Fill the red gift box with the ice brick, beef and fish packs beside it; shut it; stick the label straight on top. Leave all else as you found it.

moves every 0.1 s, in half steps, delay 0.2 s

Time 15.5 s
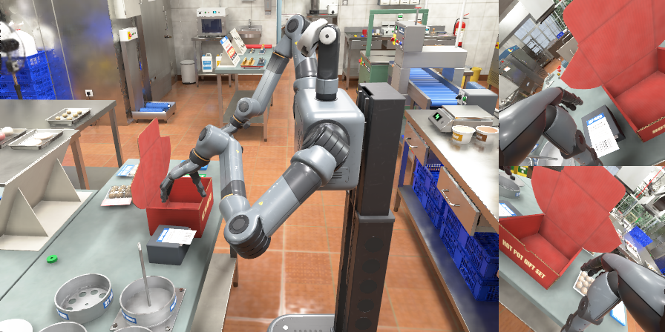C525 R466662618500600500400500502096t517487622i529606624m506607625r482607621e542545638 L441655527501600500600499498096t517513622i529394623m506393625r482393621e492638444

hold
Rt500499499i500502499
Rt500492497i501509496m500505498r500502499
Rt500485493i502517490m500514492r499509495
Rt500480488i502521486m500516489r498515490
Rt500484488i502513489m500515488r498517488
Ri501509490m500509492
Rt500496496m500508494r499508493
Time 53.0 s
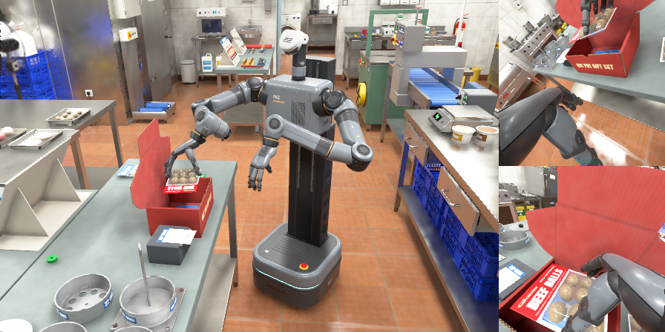C525 R428667583500591459400502505096t517485621i529604624m506603625r482604621e439638692 L504679600510598515561482577096t517513622i529394623m506393625r482393621e599661602

Ri501492502r499498500
Ri501492502r499498500
Rt501521505i501492503m500488501r499498500
R500502502i501492503r499497501
R500516502i501492503r499497501
R500536502i501492503m500487501r499497501
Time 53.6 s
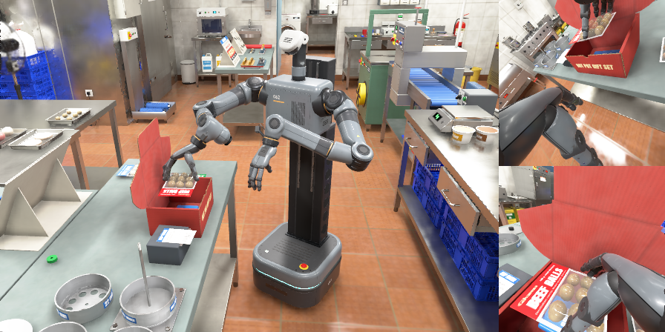C525 R427669582495591458401500510096t517486621i529605624m506604625r482605621e441639689 L504679600510598515561482577096t517513622i529394623m506393625r482393621e599661602

R500562500i501493502r498498501
R500582500i501493502r498498501
R500588500498500500500i501493502m500488501r498498500e507532507
R500582502i501494502r498499500e507526505
R500566502i501494502r498499500
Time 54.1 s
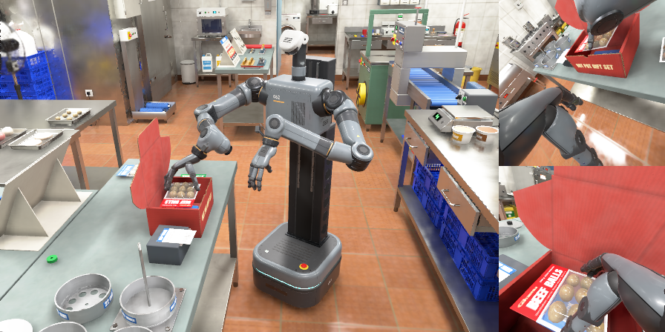C525 R426682582495591458401500510096t517485621i529604624m506603625r482604621e442645689 L504679600510598515561482577096t517513622i529394623m506393625r482393621e599661602

R500546502i501494502r498498501
R502528502i501493502r498498501
R500512500i501493502r498498501
R500504500t500521505i501493502r498498500
Ri501493502r498498500
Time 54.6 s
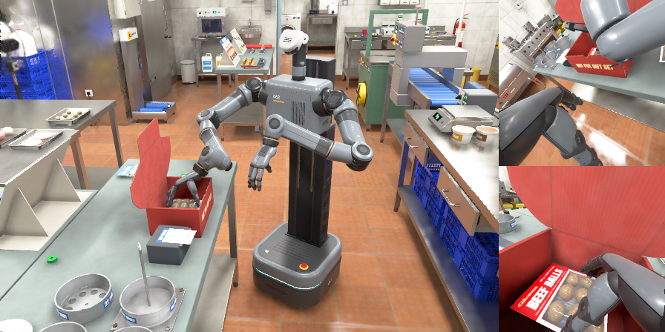C525 R426698582495590457401500510096t517485621i529604624m506603625r482605621e445651690 L504679600510598515561482577096t517513622i529394623m506393625r482393621e599660602

Ri501493502r498498500
Ri501493502r498498501
Rt500512503i501496501m500493500r499499500
Rt500502501i500499500m500499500
Rt500499500i500501500m500501500r500501500
Rt500499499i500502499m500501500r500502500
Rt500498499i500503499m500502500r500503500
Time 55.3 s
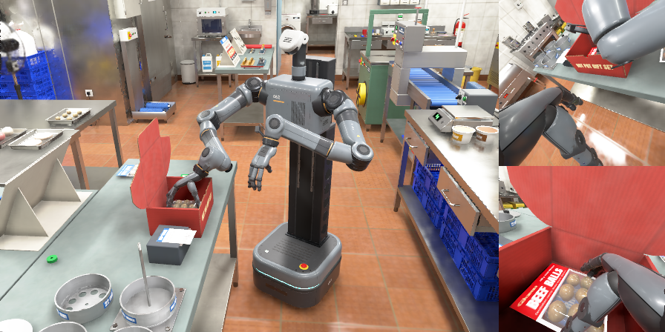C525 R426699582495590457401500510096t517484621i529605624m506604625r482605621e445651690 L504679600510598515561482577096t517513622i529394623m506393625r482393621e599660602

Rt500496498i500503498m500503499r500503499
Rt500493496i501507495m500509495r499509495
Rt500491495i501511493m500511493r499511494
Rt500494497m500511494
Rr499505497
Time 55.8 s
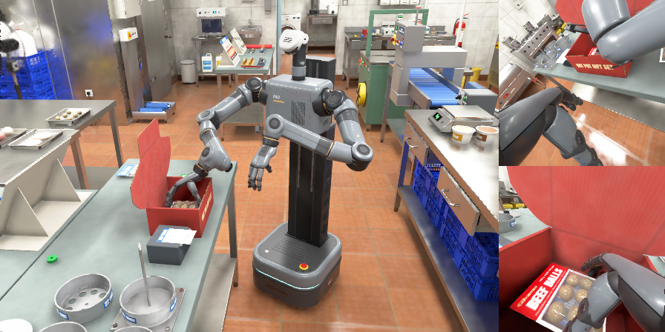C525 R426699582495590457401500510096t517480619i529609621m506609623r482610619e445651690 L504679600510598515561482577096t517513622i529394623m506393625r482393621e599660602

hold
hold
R500492500t500496498i500504497m500504497r500504496
R500480500t500495497
R500458500m500503497
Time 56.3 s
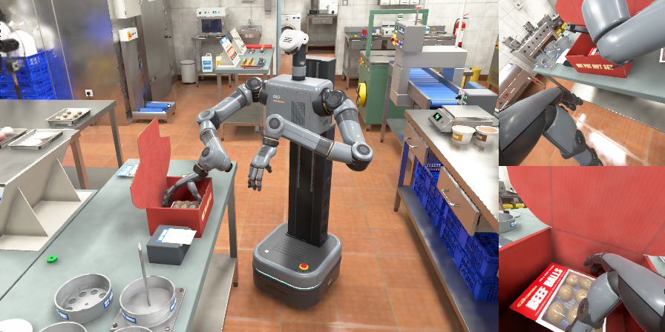C525 R426699582495590457401500510096t517474616i530619616m506620617r481620614e445651690 L504679600510598515561482577096t517513622i529394623m506393625r482393621e599660602

R500438502
R503416504e486464498
R503400508502498500500e482456503
R509394521502494500500e476456516
R516402538504490499500
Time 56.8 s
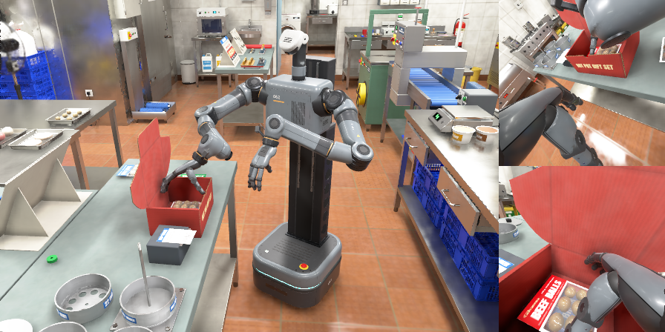C525 R427682582495590457401500510096t517469613i531622613m506623614r480623610e442646690 L504679600510598515561482577096t517513622i529394623m506393625r482393621e599660602

R525406559506484499500
R533416576508480499500
R536422586508478499500e467470563
R539424587508476499500e471464563
R539424587510476499500
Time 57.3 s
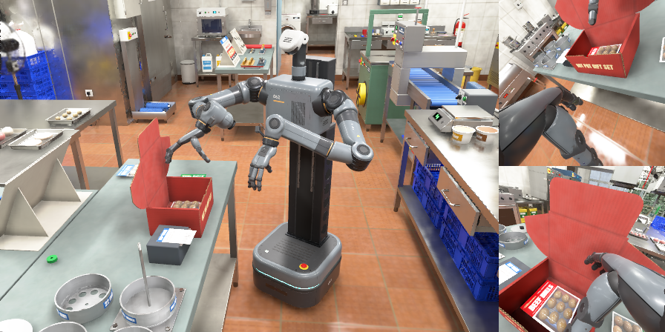C525 R433657597501592461400500497096t517469613i531622613m506624614r480623610e435637700 L504679600510598515561482577096t517513622i529394623m506393625r482393621e599660602

R539426587510476499500
R539426587510476499500e484456561
R539426587510476499500e487438566 Le500500500
R539422587510476499500e493440566
R536426586510476499500e498464555
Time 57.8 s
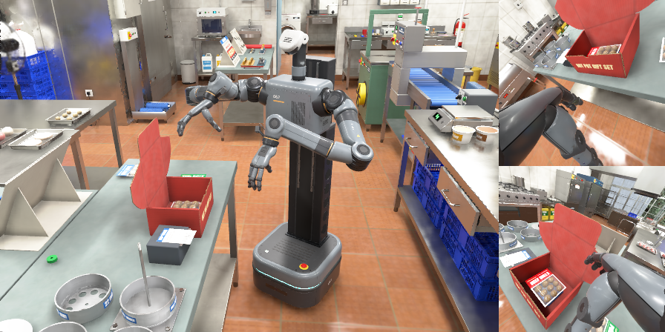C525 R444636621509594468403501475096t517469613i531622613m506624614r480623610e428627717 L504679600510598515561482577096t517513622i529394623m506393625r482393621e599660602

R523442579510476501500e499484553
R504462574508476501500
R473492562507474503500
R445522554507472503500
R429542542507474503500
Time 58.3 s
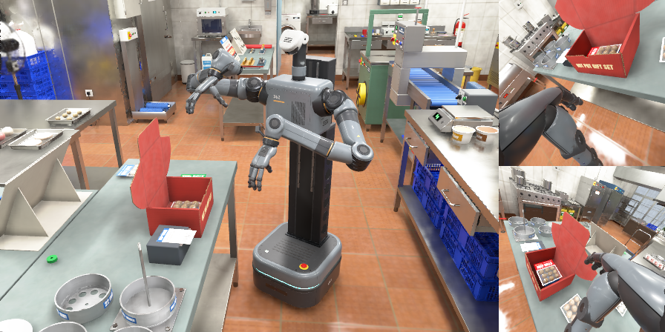C525 R450621643514596477411502454096t517469613i531622613m506624614r480623610e428618735 L504679600510598515561482577096t517513622i529394623m506393625r482393621e599661602

R426550533505476505500e521534578
R421554529503476508500e512584541 Le500500500
R410562533503474508500e515602534
R402568538503474508500
R401568540505472507500
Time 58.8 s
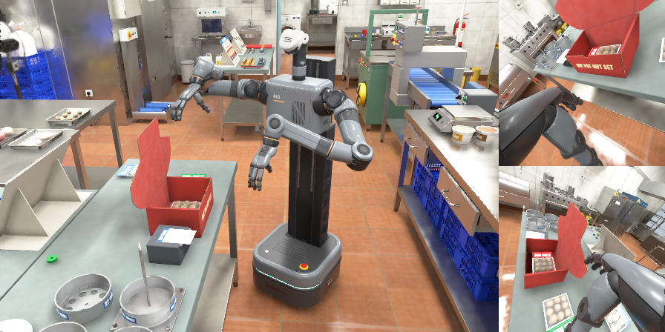C525 R431633654514598485426500433096t517469613i531622613m506624614r480623610e433626758 L504679600510598515561482577096t517513622i529394623m506393625r482393621e599660603

R405566540505472507500
R406566538505472509500
R406568538505472509500
R406566538503472510500
R406568538503472508500
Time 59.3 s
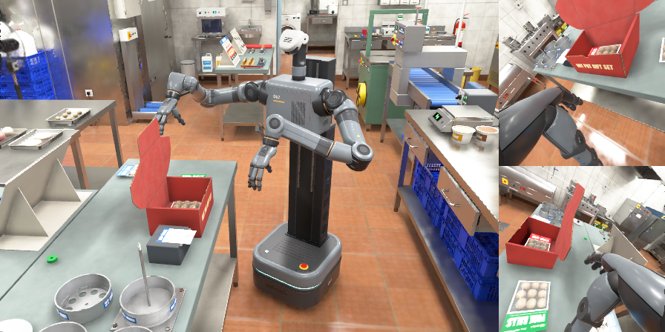C525 R404652665510599492446499416096t517469613i531622613m506624614r480623610e439644765 L504679600510598515561482577096t517513622i529394623m506393625r482393621e599661602

R404568538503470508500
R404564538503470510500
R406566538503472510500
R412562535503474510500
R420556532505476507500
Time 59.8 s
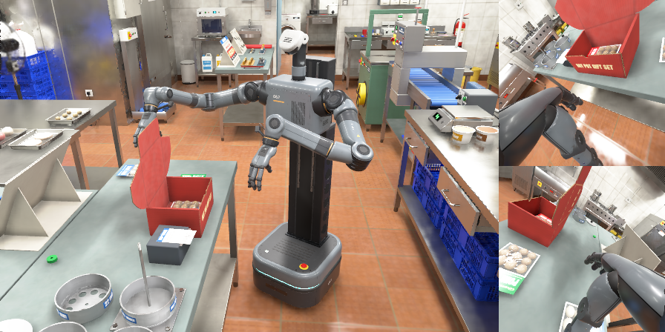C525 R377670676505600497472498404096t517469613i531622613m506624614r480623610e439649763 L504679600510598515561482577096t517513622i529394623m506393625r482393621e599661602

R437544527503480508500
R458530518503486506500
R477514509503494504500
R490504503500498502500
R498500502
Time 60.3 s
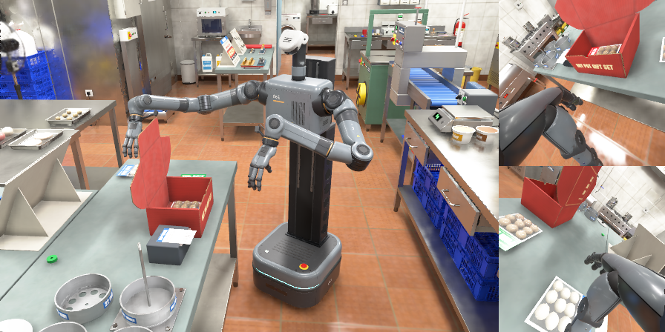C525 R360683683501600500490500400096t517469613i531622613m506624614r480623610e435649752 L504679600510598515561482577096t517513622i529394623m506393625r482393621e599661602

hold
hold
hold
R500512500
R500528500
R502552498
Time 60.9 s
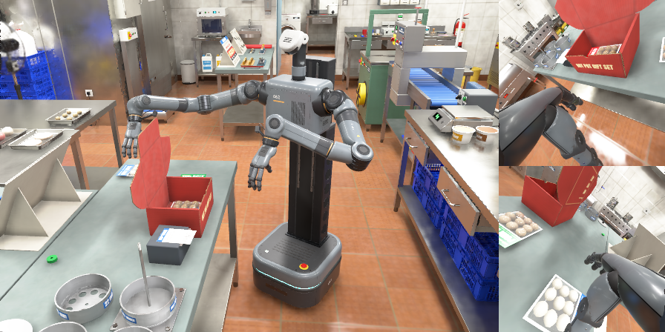C525 R359683683500600500491500400096t517469613i531622613m506624614r480623610e435649751 L504679600510598515561482577096t517513622i529394623m506393625r482393621e599661602

R502570498
R502574500
R502566500
R502552500
R502540500
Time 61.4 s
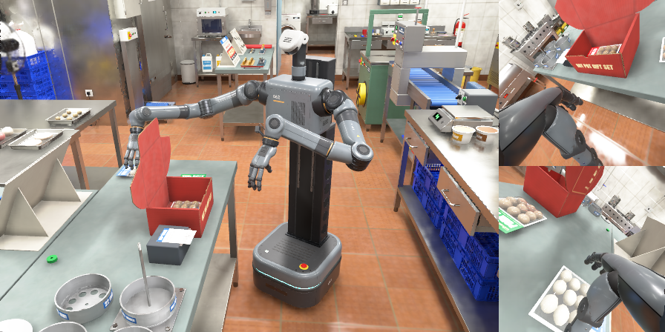C525 R360699683500600500491500400096t517469613i531622613m506624614r480623610e436654750 L504679600510598515561482577096t517513622i529394623m506393625r482393621e599661602

R500528500
R500518500
hold
R500500500
hold
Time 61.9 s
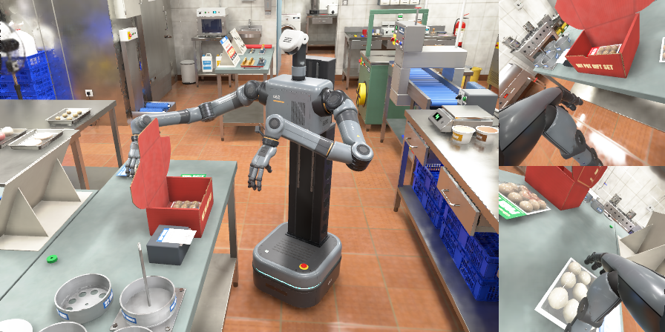C525 R360708683500600500490500400096t517469613i531622613m506624614r480623610e437658748 L504679600510598515561482577096t517513622i529394623m506393625r482393621e599661602

hold
Rt500506504i499495504m500495504r500496503
R500500500
Ri499495504m500495504r500496503
Rt500502500i499494504m500495503r500496503
Ri499494504m500495504r500496503
R500500500500498500500t500501500i499493504m500495504r500496503
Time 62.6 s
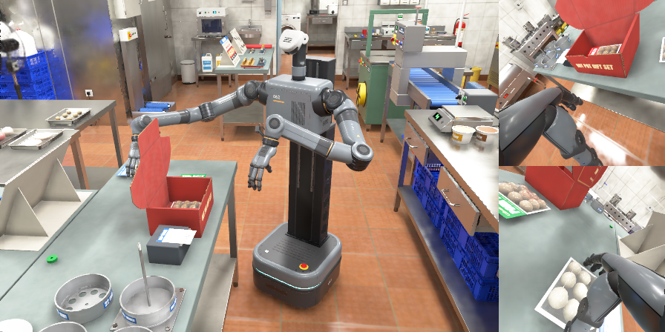C525 R360708683500600500490500400096t517475617i530618617m506619618r481619613e437658748 L504679600510598515561482577096t517513622i529394623m506393625r482393621e599661602

Rt500504502i500496502m500495503r500496503
Rt500505502i500499500m500493503r500496503
Rt500503501m500494502r501495503
Rm500495501r501495503
Rt500505503m500495501r501494502
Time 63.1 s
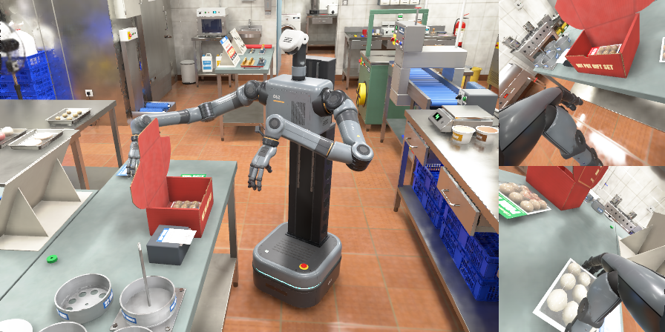C525 R360708683500600500491500400096t517479618i530611621m506610623r481613618e437658748 L504679600510598515561482577096t517513622i529394623m506393625r482393621e599661602

Rm500495501r501495501
Rt500503501m500499500r500495501
Rt500508502i500496501m500496500r500498501
Rt500516504i499492503m500494501r500497501
Rt499520504i499489503m500492501r500496501
Rt499516503m500491501
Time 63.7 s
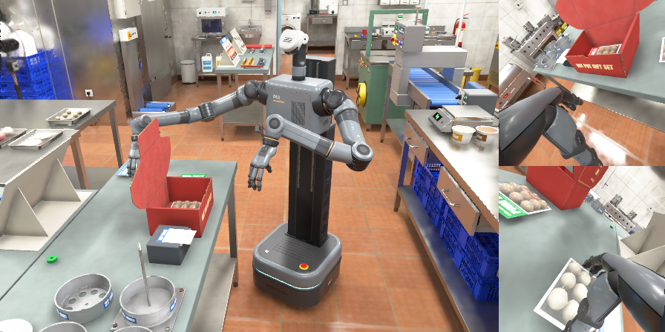C525 R360708683500600500491500400096t518483620i530611620m506605624r482606621e437658748 L504679600510598515561482577096t517513622i529394623m506393625r482393621e599661602

Ri500491503m500490501r500495501
Rt499513503i500491503m500489501r500494502
Ri500491503
hold
R500496500 L499498494500502500500
R500490500 L497494482498508500500
R502474500 L495488466496514499500
R504450499t498513503i500491503r500495501 L495482452496518499500
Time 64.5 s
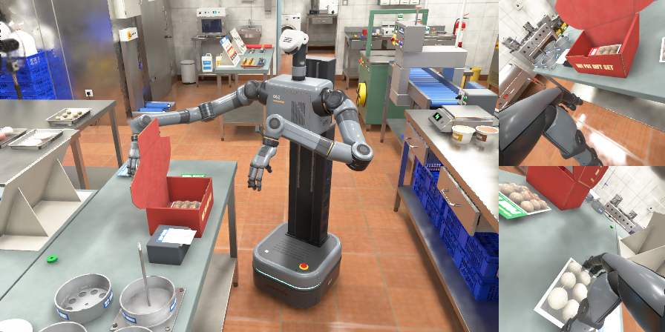C525 R360708683500600500491500400096t518487621i529609621m506605624r482606621e437658748 L503679599510598515562482576096t517513622i529394623m506393625r482393621e599660602

R514430496500502500500 L495482452496518501500
R527418490 L497486462496514501500
R546414483502504500500e501474538 L499490476496510501500
R565414475504504497500
R579418471504504497500 L502498498
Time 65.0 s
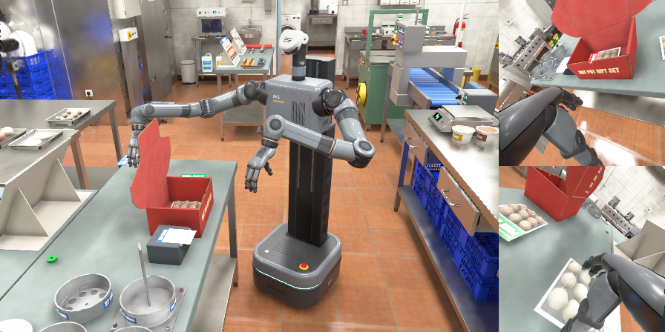C525 R364691681500600500490500401096t517487621i529609621m506605624r482606621e437654752 L502675588513599509573484567096t517513622i529394623m506393625r482393621e600656600

R585420470504506497500
R588420467504506497500
R588420467503506495500
R586420468503506495500
R586420468504506497500
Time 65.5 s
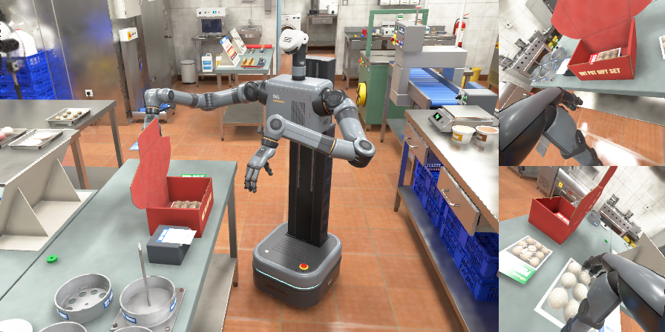C525 R386669673501600504485504401096t517486621i529609621m506606624r482606621e439648762 L502675587512599509573485566096t517513622i529394623m506393625r482393621e600655600

R586420466504506497500
R586420466503506495500
R586420468503506495500t498513502i500490503
R586420468504504497500
R581426470504504497500t498512502i500490504r500493502
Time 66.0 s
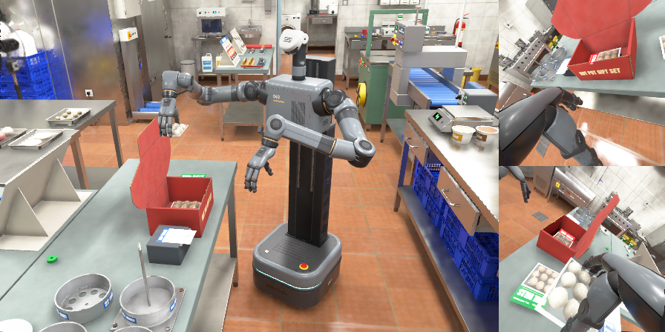C525 R410648664504600508479509403096t517486621i530610621m506606624r482607621e436640761 L502675587512599509573485566096t517513622i529394623m506393625r482393621e600655600

R573432471504504497500i500489504m500487502
R557446478502504498500t497510502i500488505r500495502
R538464486i500487505
R521480493500502498500i500486504r500494502
Rt498511502i500486504r500493502
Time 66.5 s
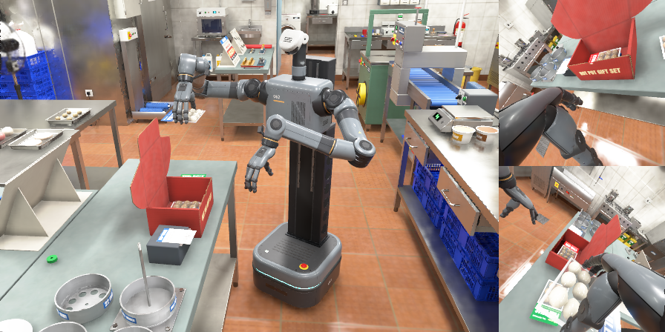C525 R429630656506599511475512404096t518487622i530612620m506607624r482608621e431628752 L502675587512599509573485566096t517513622i529394623m506393625r482393621e600656600

Ri500488504m500488501
R500498500i500490503
hold
Ri500490503 B500500503
Ri500491503 B500500510
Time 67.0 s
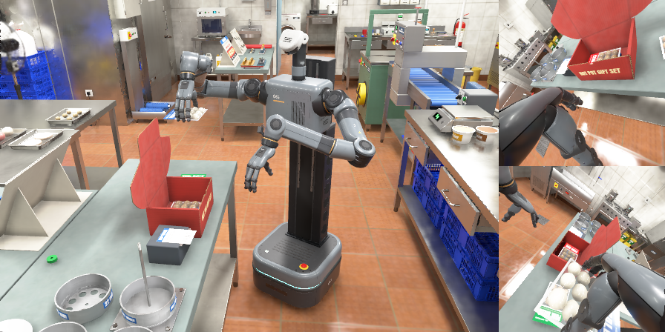C525 R431629656507599511475512404096t517487621i529609621m506606625r482606621e431627750 L502675587512599509573485566096t517513622i529394623m506393625r482393621e600656600

B500500522
R502498498t498510502i500491503 B500500534
R503498495i500490503 L504500497 B500500545
Ri500490503 B500500553
Rt499511502i500490503 L504500499 B500500561
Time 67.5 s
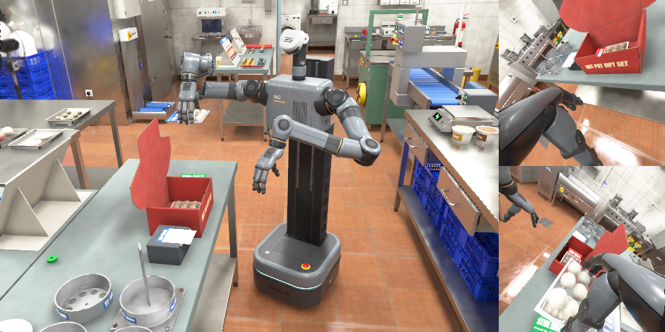C525 R435629647506599511482512402096t517487621i529609621m506606625r482606621e429627743 L511675584512599509568485571096t517513622i529394623m506393625r482393621e606656603

R502498500i500491503 B500500567
Ri500491503 B500500573
Ri500491503 L502500500500498500500 B500500576
Ri500490503 B500500579
Ri500490503 B500500578
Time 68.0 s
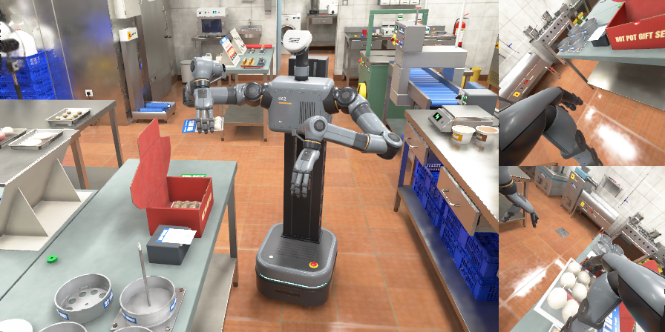C525 R456629618503599512506512401096t517487621i529609621m506606625r482606621e426626712 L545675576509599512549485586096t517513622i529394623m506393625r482393621e631656617

Ri500490503r500494502 B500500577
Ri500490503m500488501r500494502 B500500574
Ri500490503r500494502 B500500569
Ri501490503r500494501 B500500563
Ri501490503r500494501 B500500557
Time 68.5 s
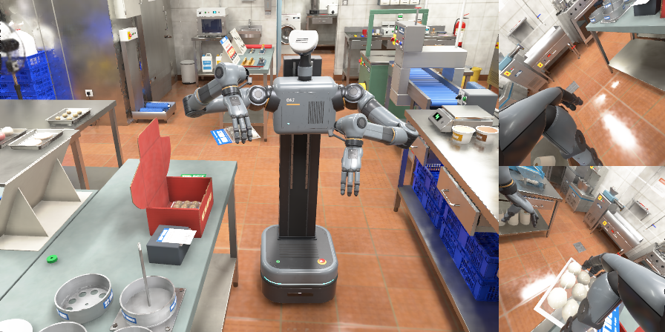C525 R488629593499599513534512407096t518487621i529609621m506606625r482606621e432626674 L586675579505599514521485597096t517513622i529394623m506393625r482393621e657656643

Ri501490503r500494501 B500500547
Ri501490503r500494502 B500500537
Ri501491503r500494502 L498498500 B500500526
R496498503i501491503r500494502 L496498501 B500500515
R494498503i501490503r500494502 L496500501500502500500
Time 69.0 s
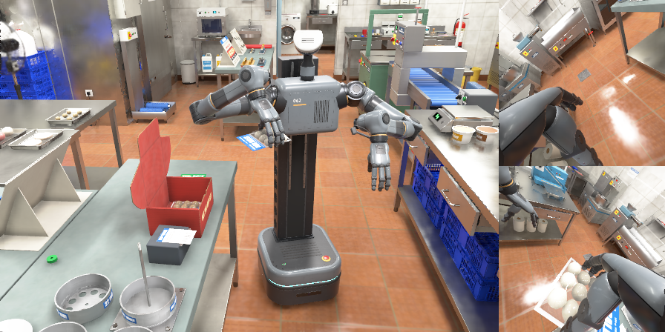C525 R512629583497599513551512415096t518487621i529609621m506606625r482606621e443626649 L611675586502599515503485599096t517513622i529394623m506393625r482393621e669656664

R496500501i501490503r500494502
Ri501490503r500494501
Ri501490503r500494501
Ri501490503m500487501r500494501
Ri501490503r500494502
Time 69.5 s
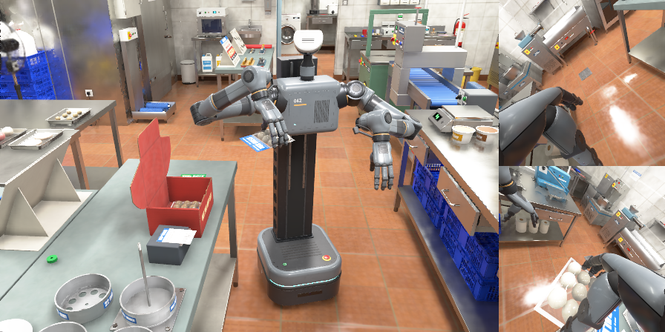C525 R514629582497599512552512416096t518487621i529609621m506606625r482606621e445627647 L612675587502599515502485599096t517513622i529394623m506393625r482393621e670656667

Ri501490503r500493502
Rt497511502i501490504r500493502
Ri501490504r500494502
Ri501489504r500494502
Ri501488504r500494502 B501500500
Ri501488504r500494501 B505500500
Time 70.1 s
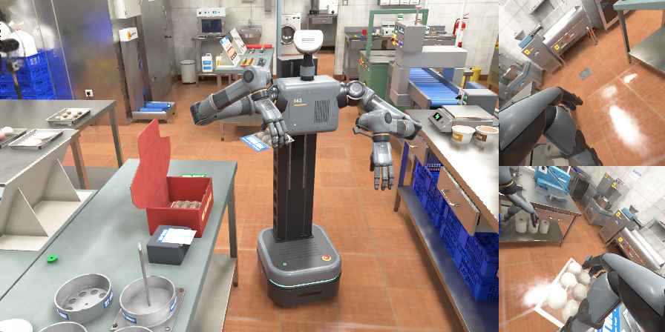C525 R514629582497599512552512416096t517487621i530610621m506606625r482606621e445627647 L612675587502599515502485599096t517513622i529394623m506393625r482393621e670656667

Ri501488504r500494501 B511500501
Rt498511502i501488504r500494501 B519500501
Ri501488504r500494502 B527500502
Ri501488504r500494502 B534500502
Ri501488504r500494502 B540500503
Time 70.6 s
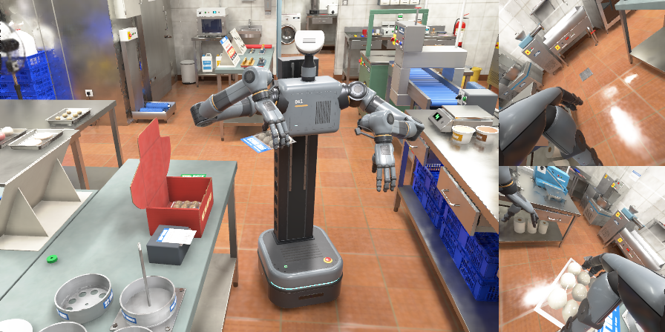C525 R515629577497599512552512416096t517487621i530610621m506606625r482606621e446627642 L613675582502599515502485599096t517513622i529394623m506393625r482393621e671656663

Ri501488504r500494501 B545500503
Ri501488504r500494501 B550500504
Ri501488504r500494501 B557500504
Ri501488503m500488501r500494502 B560500503
Ri501488503r500494502 B564500504
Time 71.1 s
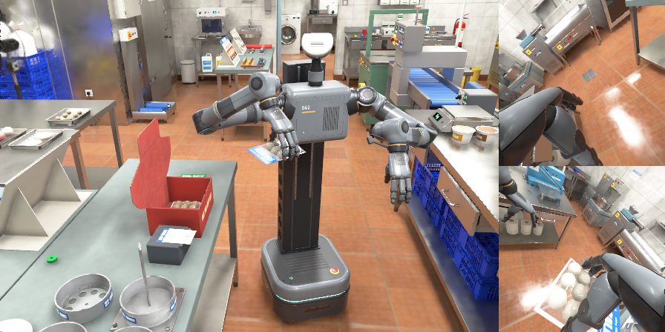C525 R521629552497599512553512416096t517487621i530610621m506606625r482606621e451627619 L620675558502599515501485599096t517513622i529394623m506393625r482393621e676656641

Ri501489503r500494502 B567500504
Ri501490503r500494502 B569501504
Ri501491503r500494502 B572500504
Ri501491503r500494502 B571500503
Ri501490503r500494501 B570500503
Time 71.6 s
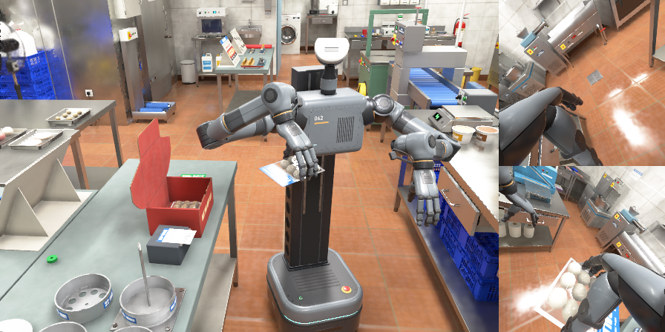C525 R531629515497599512555512417096t517487621i529609621m506606625r482606621e459627582 L629675523502599515499485599096t517513622i529394623m506393625r482393621e684656608

Ri501490503r500494501 B569501505
Ri501490503r500494501 B568501504
Ri501491503r500494502 B566500503
Ri501491503r500494502 B562500501
Ri501491503r499494502 B559500503
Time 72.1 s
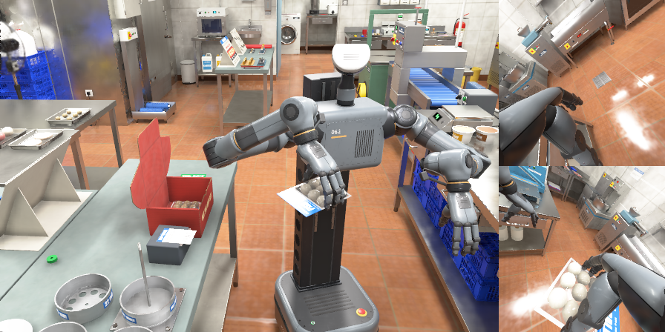C525 R542629477496599512556512418096t517487621i529609621m506606625r482606621e469627542 L640675486501599515498485599096t517513622i529394623m506393625r482393621e694656572

Ri501490503r499494502 B554500503
Ri501490503r499494501 B549500503
Rt499511502i501490503r499494501 B543500503
Ri501491503r499494501 B536500503
Ri501491503r499494502 B530500501
